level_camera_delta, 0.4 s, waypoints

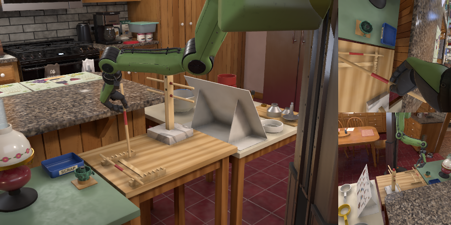R -181 375 1191, 51 71 49, -86 44 25, 5, tips 15 37 124, 24 57 126, 7 57 125, -10 38 58. Base. Camera 602, -1 32 95, 100 3 0

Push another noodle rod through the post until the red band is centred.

R490495521511435465495t501512496i499493498m499496498r500500500 B500500500
